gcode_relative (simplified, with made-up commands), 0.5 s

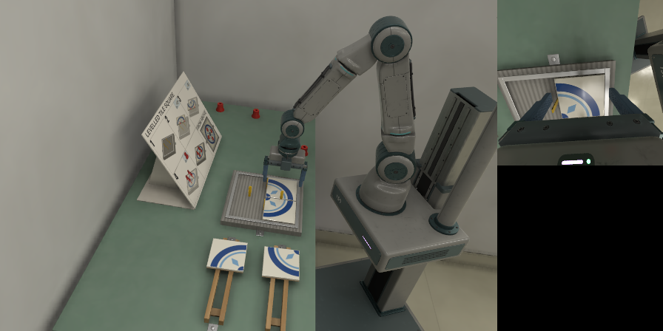R 363 -133 53, 0 0 -100, -92 39 0, 110. Base. Camera 810 797 915, -26 -74 -62, -96 27 7

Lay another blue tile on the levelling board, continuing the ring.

G91 G1 X33.0 Y75.9 Z44.9 A0.2 B0.1 C-22.4 S110.0
